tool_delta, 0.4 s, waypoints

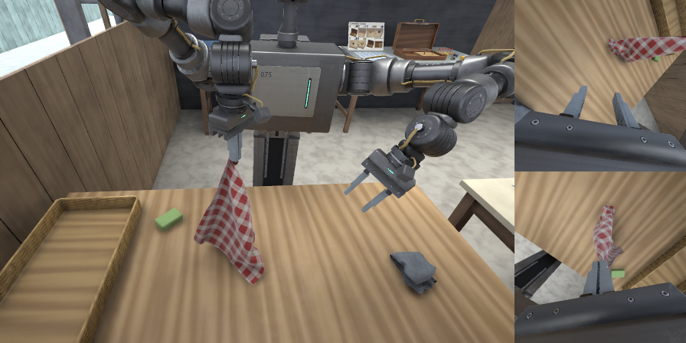R -43 342 508, 1 100 0, -52 0 -85, 2. L 262 436 466, -52 85 -3, -66 -38 65, 47. Base. Camera 683, 2 61 79, 100 -3 0

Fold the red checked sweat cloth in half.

R516526409499500588498 L527543500475546570497 B500500500
